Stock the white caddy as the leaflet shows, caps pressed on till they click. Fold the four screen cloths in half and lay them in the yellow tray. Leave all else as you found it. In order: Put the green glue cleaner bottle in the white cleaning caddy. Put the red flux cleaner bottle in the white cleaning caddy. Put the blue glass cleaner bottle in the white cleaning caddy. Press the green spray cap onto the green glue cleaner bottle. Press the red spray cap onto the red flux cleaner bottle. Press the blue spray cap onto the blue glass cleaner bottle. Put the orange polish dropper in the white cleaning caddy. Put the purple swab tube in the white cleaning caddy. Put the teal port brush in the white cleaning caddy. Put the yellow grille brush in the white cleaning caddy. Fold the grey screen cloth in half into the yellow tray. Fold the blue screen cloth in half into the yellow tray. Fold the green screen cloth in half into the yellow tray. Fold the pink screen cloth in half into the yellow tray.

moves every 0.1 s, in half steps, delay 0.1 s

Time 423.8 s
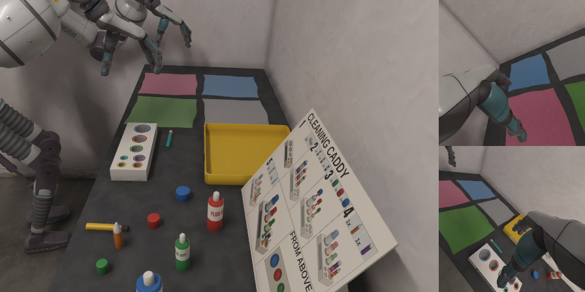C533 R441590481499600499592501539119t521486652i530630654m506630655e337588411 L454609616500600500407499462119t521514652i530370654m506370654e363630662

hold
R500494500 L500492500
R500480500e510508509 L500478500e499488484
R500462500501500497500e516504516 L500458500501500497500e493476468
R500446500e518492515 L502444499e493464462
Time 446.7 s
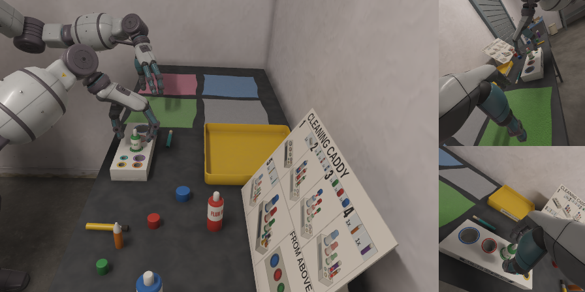C533 R444631462502600500600498503062t521517653i530599654m505599654e352613372 L440632544514596478450526582119t521514652i530370654m506370654e313602594

R499422498499500503500
R506422492
R515434482499500503500
R529456469
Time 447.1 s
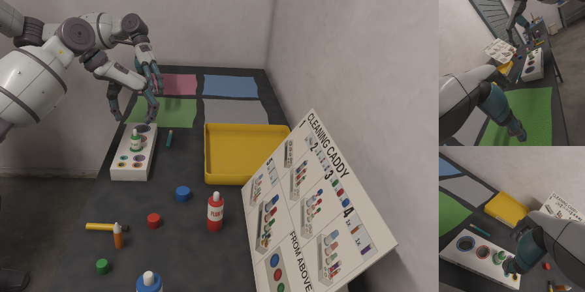C533 R444617461501600500600499503062t521517653i530599654m505599654e357610374 L440632544514596478450526582119t521514652i530370654m506370654e313602594

R541472454
R552486442
R558494435
R559500433
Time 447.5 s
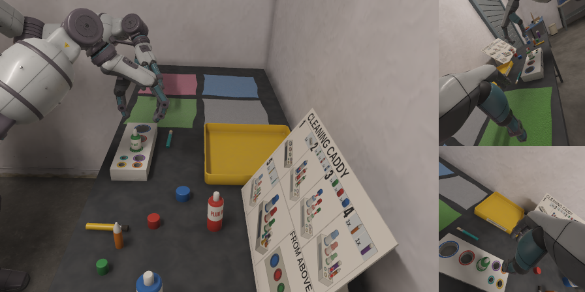C533 R455612449500600500600500503062t521517653i530599654m505599654e361604369 L440632544514596478450526582119t521514652i530370654m506370654e313602594

R559500433e505476466
R559498433e506474468
R559498433e507476472
R557502434
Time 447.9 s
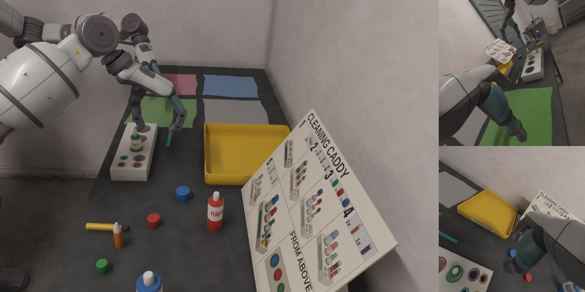C533 R466612437500600500600500503062t521517653i530599654m505599654e362600364 L440632544514596478450526582119t521514652i530370654m506370654e313602594

R559500433
R561498432
R559498433
R558500435
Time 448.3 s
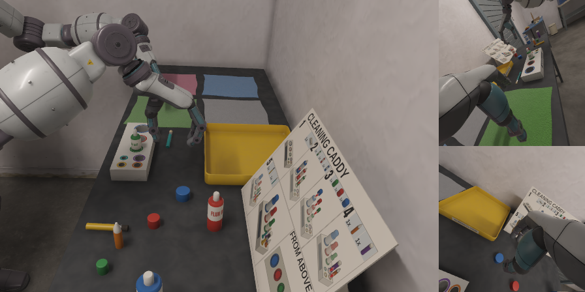C533 R479612422499600500600501503062t521517653i530599654m505599654e365595359 L440632544514596478450526582119t521514652i530370654m506370654e313602594

R560498435
R559500433
R559500433
R556504436
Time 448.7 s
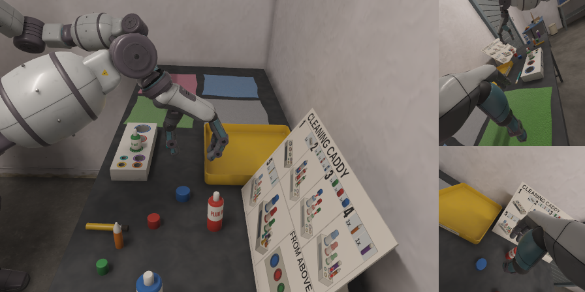C533 R493612407499600500600501503062t521517653i530599654m505599654e369589357 L440632544514596478450526582119t521514652i530370654m506370654e313602594

R553508439
R544522451
R534538463
R521562480e497508503
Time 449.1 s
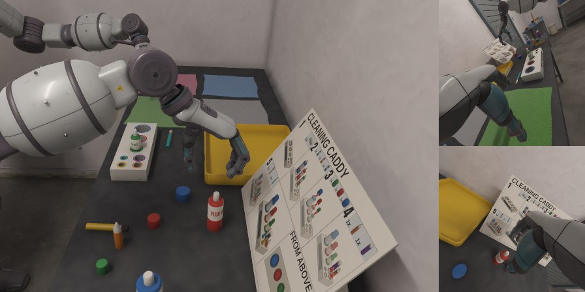C533 R503616396499600500600501503062t521517653i530599654m505599654e372585358 L440632544514596478450526582119t521514652i530370654m506370654e313602594

R509576490e489518504
R501578497e486522507
R501566502e488520508
R501550502
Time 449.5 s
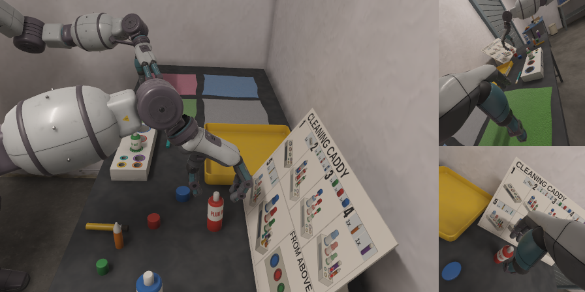C533 R504630394500600500600500503062t521517653i530599654m505599654e371588359 L440632544514596478450526582119t521514652i530370654m506370654e313602594

R499538503
R498518501
hold
hold
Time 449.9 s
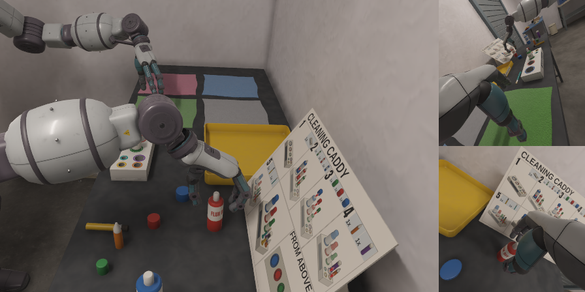C533 R504636395500600500600500503062t521517653i530599654m505599654e369590360 L440632544514596478450526582119t521514652i530370654m506370654e313602594

hold
Rt500505500i500497500m500497500
Rt500506500i500495500m500495500
Ri500495500
Rt500504500i500495500m500496500
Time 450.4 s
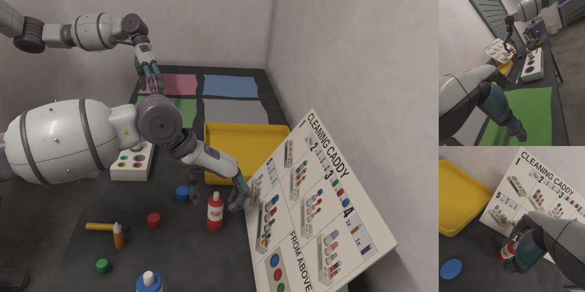C533 R504636395500600500600500503056t521520653i530597654m506597654e369590360 L440632544514596478450526582119t521514652i530370654m506370654e313602594

Rt500503500i500495500m500496500
Rt500503500i500496500m500496500
Rt500503500i500496500m500496500
Rt500504500i500496500m500496500
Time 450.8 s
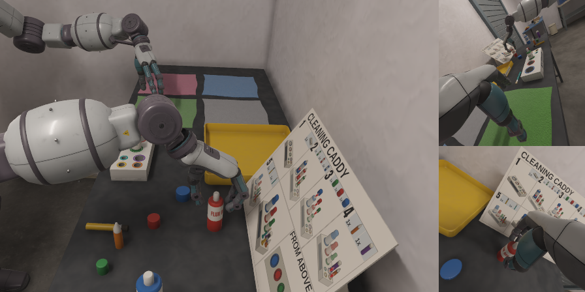C533 R504636395500600500600500503045t521525653i530590654m506591654e369590360 L440632544514596478450526582119t521514652i530370654m506370654e313602594

Rt500504500i500496500m500496500
Rt500504500i500496500m500496500
Rt500504500i500496500m500496500
Rt500504500i500496500m500496500
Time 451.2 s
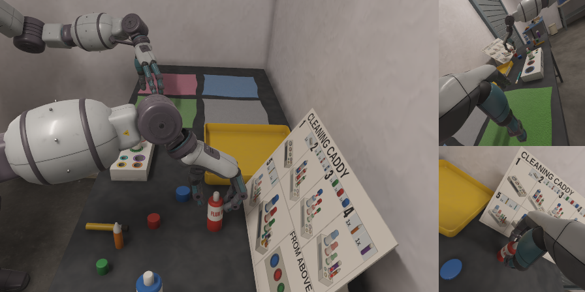C533 R504636395500600500600500503036t522529653i530585654m506586654e369590360 L440632544514596478450526582119t521514652i530370654m506370654e313602594

Rt500504500i500496500m500496500
Rt500504500i500501500m500496500
Rt500499500i500501500m500496500
Rt500503499i500497499m501500500
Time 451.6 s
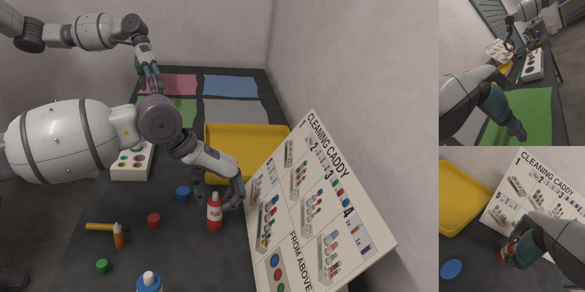C533 R504636395500600500600500503030t522532653i530583655m506582654e369590360 L440632544514596478450526582119t521514652i530370654m506370654e313602594

Rt500510498i500492499m500498499
hold
Rt501511498i500493499m500497499
Rt501511498i500492498
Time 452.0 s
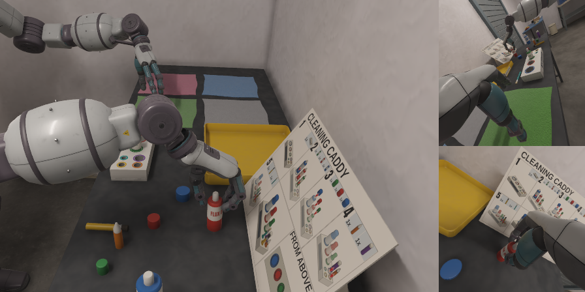C533 R504636395500600500600500503028t521533653i530582655m506582654e369590360 L440632544514596478450526582119t521514652i530370654m506370654e313602594

Rt501513497i500491497m500495498
hold
hold
hold
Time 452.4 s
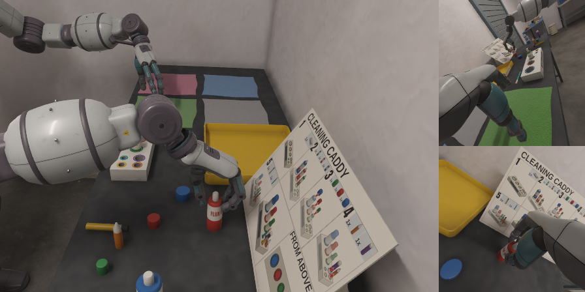C533 R504636395500600500600500503027t521533653i530581654m505581654e369590360 L440632544514596478450526582119t521514652i530370654m506370654e313602594

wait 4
R499480503
R496460506
R491436510t502513497i499491498
R486428513t502514497i499490498m501495499
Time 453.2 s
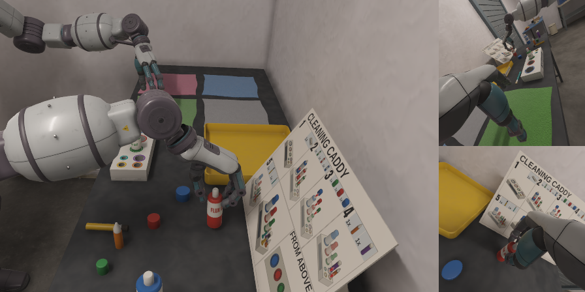C533 R504632395500600500600500503027t521533653i530581654m505581654e369590359 L440632544514596478450526582119t521514652i530370654m506370654e313602594

R483432525t502516496i499489497
R479448537t502518495i499488496m501494498
R472470554i500488497
R470484565
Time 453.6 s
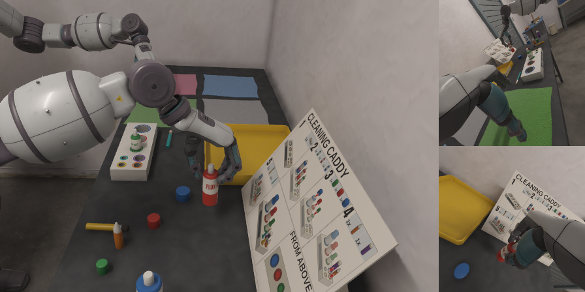C533 R500619400501600500600499503027t521533653i530581654m506581654e370588358 L440632544514596478450526582119t521514652i530370654m506370654e313602594

R467496575
R466498579
R464500580e500514525
R466500579e502512525
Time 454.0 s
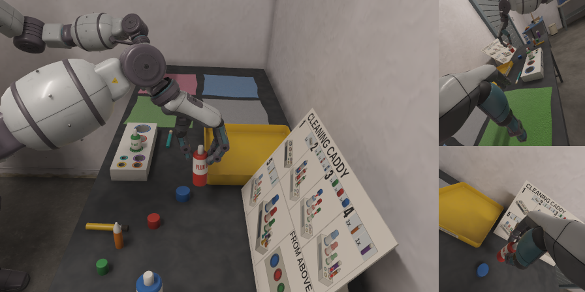C533 R493617416500600500600500503027t521534653i531581655m506581654e369592362 L440632544514596478450526582119t521514652i530370654m506370654e313602594

R466500579
R464502580501500502500
R466498579
R466498579
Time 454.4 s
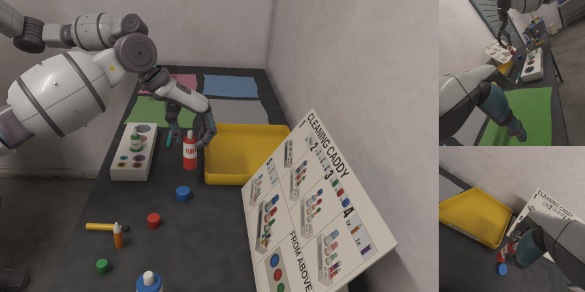C533 R486617432500600500600500503027t521534653i531581655m506581654e369595368 L440632544514596478450526582119t521514652i530370654m506370654e313602594

R466500579t503517496
R464500580
R464500580
R465500578e505508539
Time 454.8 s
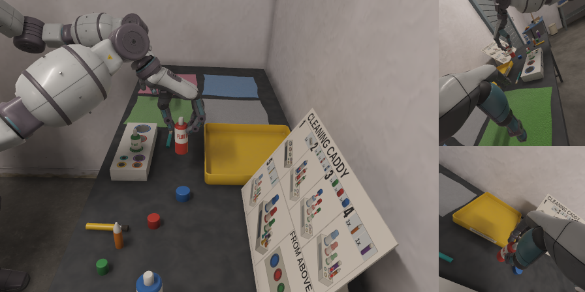C533 R477617452500600500600500503027t522534653i531581655m506581654e370599379 L440632544514596478450526582119t521514652i530370654m506370654e313602594

R465502578e505508539
R462500574e501510540
R453500567e495514535
R447500554e490516525
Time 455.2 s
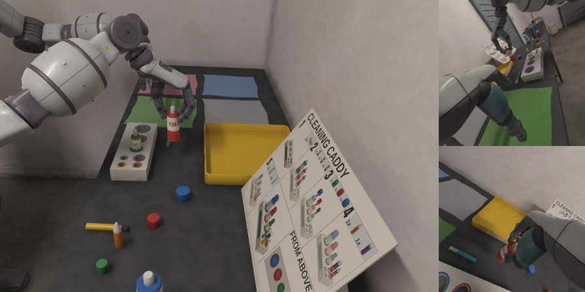C533 R470617468500600500600500503027t522534653i531581655m506581654e370601387 L440632544514596478450526582119t521514652i530370654m506370654e313602594

R438504541e483522512
R429504527e477524502
R421504517e470528493
R421506510e467528490
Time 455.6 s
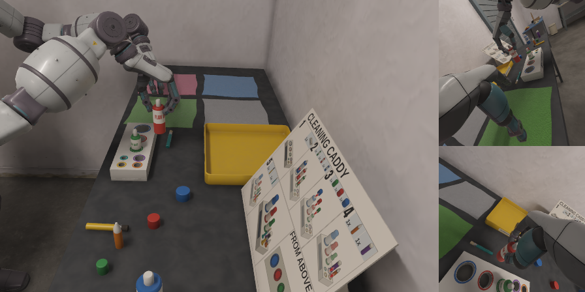C533 R458617475500600500600500503027t522534653i531581655m506581654e367605389 L440632544514596478450526582119t521514652i530370654m506370654e313602594

R436516505e471524489
R457524504
R480528503
R494528502
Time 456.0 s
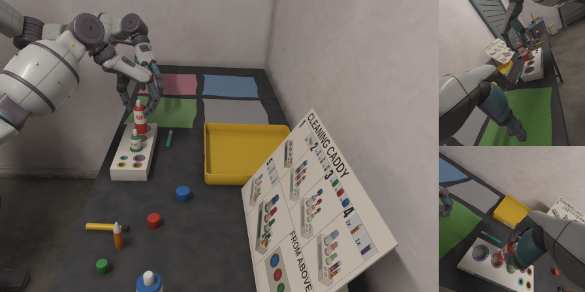C533 R443621477500600500600500503027t522534653i531581655m506581654e360611387 L440632544514596478450526582119t521514652i530370654m506370654e313602594

R500518500
hold
hold
R500500500
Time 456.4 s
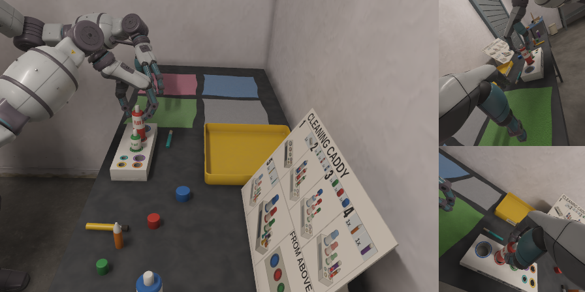C533 R443624477500600500600500503027t522534653i531581655m506581654e359612386 L440632544514596478450526582119t521514652i530370654m506370654e313602594

R499504498
R501508496501500497500
R501510497
R500510500
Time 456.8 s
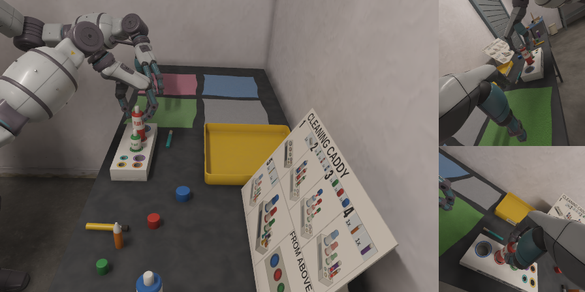C533 R443625476501600500600499503027t522534653i531581655m506581654e358613385 L440632544514596478450526582119t521514652i530370654m506370654e313602594

R500510500
R500512500
R500514500
R500512500
